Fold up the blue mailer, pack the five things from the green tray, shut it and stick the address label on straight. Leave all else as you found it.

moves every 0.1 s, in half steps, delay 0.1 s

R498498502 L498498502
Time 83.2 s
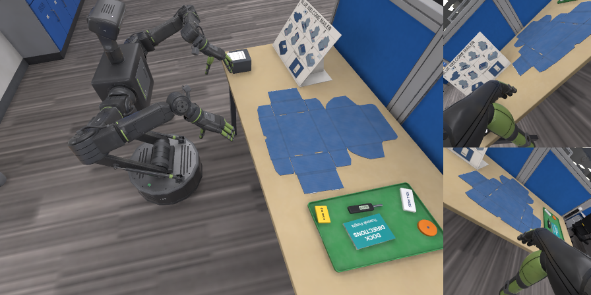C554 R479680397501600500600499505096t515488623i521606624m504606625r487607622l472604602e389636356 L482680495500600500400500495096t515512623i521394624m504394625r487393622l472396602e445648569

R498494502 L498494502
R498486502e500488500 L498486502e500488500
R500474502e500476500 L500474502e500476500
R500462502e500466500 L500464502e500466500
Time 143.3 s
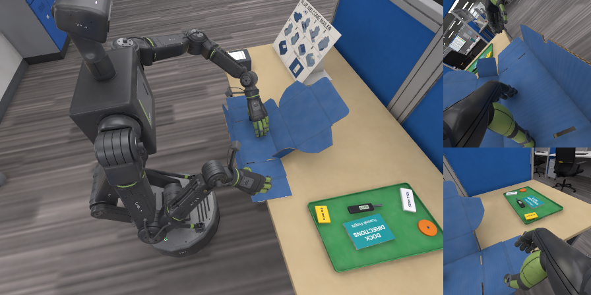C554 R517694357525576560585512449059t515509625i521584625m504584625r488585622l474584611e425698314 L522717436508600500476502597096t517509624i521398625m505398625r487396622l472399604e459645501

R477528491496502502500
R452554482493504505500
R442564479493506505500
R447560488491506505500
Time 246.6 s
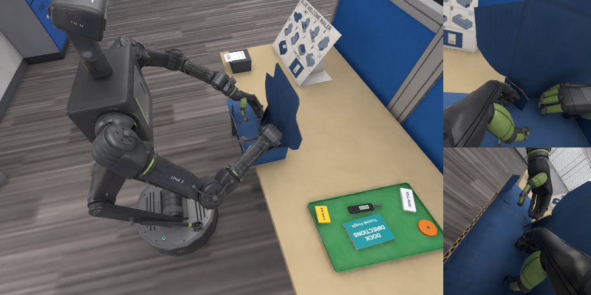C554 R531717409514599503496497600061t515507624i521584625m504584625r488584622l472587609e474679335 L523706440527566430410492457058t515491624i521418625m504416625r487415622l472414609e427673507

L535506480i500498500
L517502490500496498500i500498500m500499500
Lm500497500
hold
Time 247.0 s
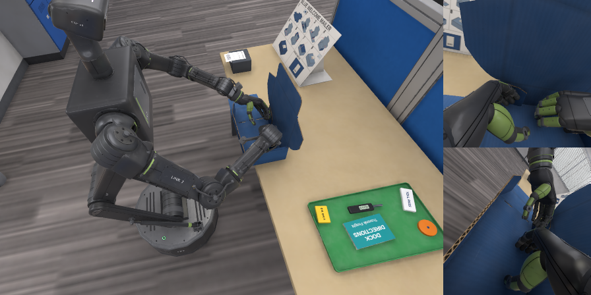C554 R532717409515599503497498600061t515508624i519584625m504584625r488584622l472587609e474679335 L529707437532566432412494453058t515491624i521417625m504418625r487415622l472414609e429677502

Lm500496501
hold
Lm501495501
hold
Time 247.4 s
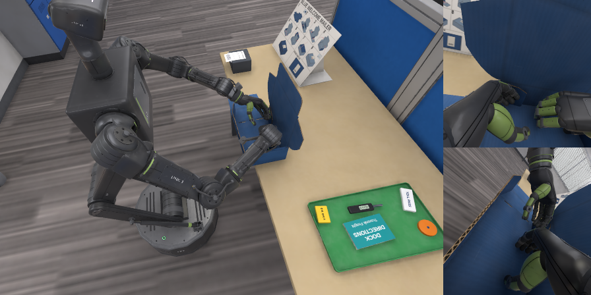C554 R532717409515599503497498600061t515508624i519584625m504584625r488584622l472587609e474679335 L529706437532566432412494453059t515491624i521416625m504417626r487415622l472414609e429677502

hold
L465496526497488506500m501495500
L427490554497476510500
L415484568499472512500m500499499
L425478574501472510500m499502500e436474549
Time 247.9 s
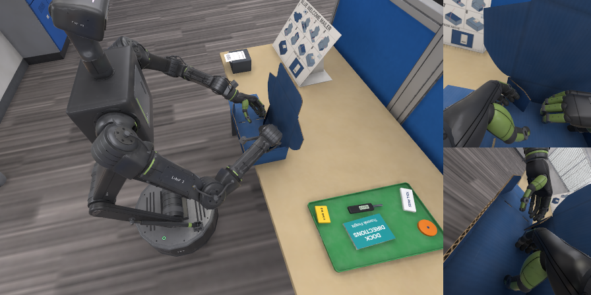C554 R532717409515599503497498600061t515508624i519584625m504584625r488584622l472587609e474679335 L519705444537567435419490443062t515491624i521416625m505412626r487415622l472414609e418676508

L440470579505476511500m499503500
L450464585509480509500
L452462585511482509500
L448468580511480511500
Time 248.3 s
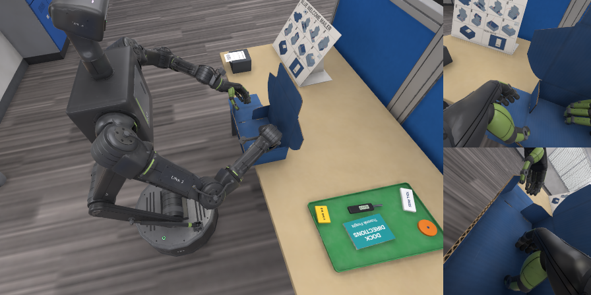C554 R532717409515599503497498600061t515507624i519584625m504584625r488584622l472587609e474679335 L506699462544572446431488428060t515491624i521416625m504415626r487415622l472414609e407666519

L439498551511484511500
L434528516510486513500
L453548476508486517500e500528484
L484554452504486519500
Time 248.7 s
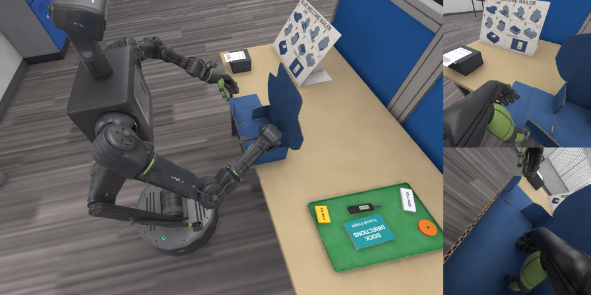C554 R532717409515599503497498600061t514507624i519584625m504584625r488584622l472587609e474679335 L493700472543579457442488419060t515491624i521416625m504415626r487415622l472414609e401664521

L536538468500486520500
L578518491493488521500
L591506483485490522500
L578504457481490526500
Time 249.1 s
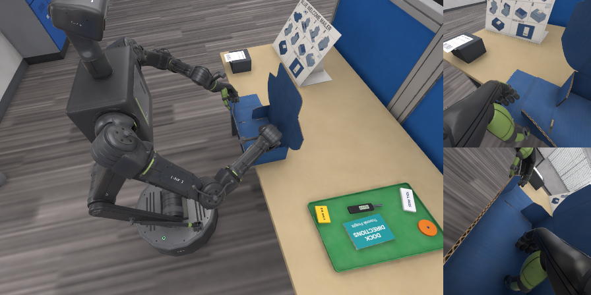C554 R532717409515599503497498600061t514507624i519584625m504584625r488584622l472587609e474679335 L503708466535584458453477415060t515491624i521416625m504415626r487415622l472414609e417674510

L554502432485492526500e594518439
L532500417491496523500e584512438
L503500424500500516500t503501501
L481500439505502509500
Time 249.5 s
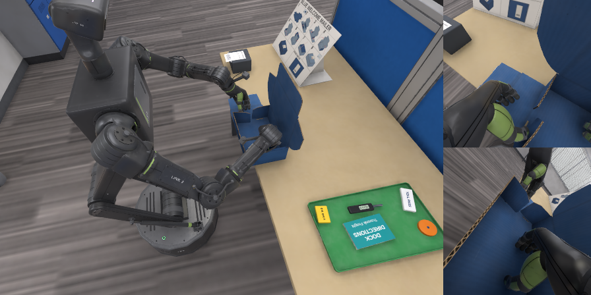C554 R532717409515599503497498600061t515507624i519583625m504584625r488584622l472587609e474679335 L512708451522584451462461416059t514489624i521416625m504415626r487415622l472414609e434678498

L472500450506504503500
L471500456506504503500t501502500
L481500474
Lt499502499
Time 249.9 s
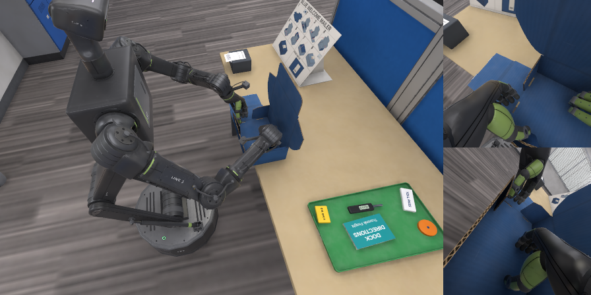C554 R532717409515599503497498600061t515507624i520584625m504584625r488584622l472587609e474679335 L507708441518587454462463415058t518489625i521416625m504415626r487415622l472414609e436680493

L498502496500502500500t498503499
Lt497504499
L498500498t496505500
hold
L500500504498500500500t495506500
L512502532484500496500t495505499
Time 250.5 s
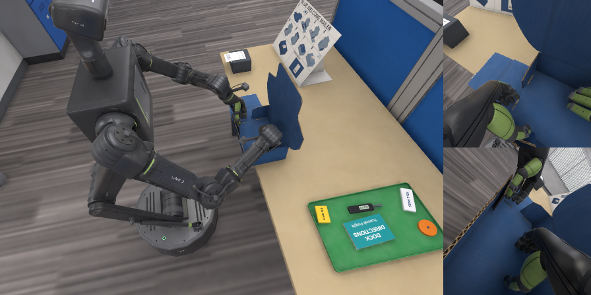C554 R532717409514599503497497600061t515507624i520584625m504584625r488584622l472587609e474679335 L507709441518587454462463416059t518489625i521416625m504415626r487415622l472414609e436680493

L529504564470498494500t494505499
L530502584465496492500t497502499
L518500587465496490500t500499500e437482559
L484496587471494486500t502497501e413476566
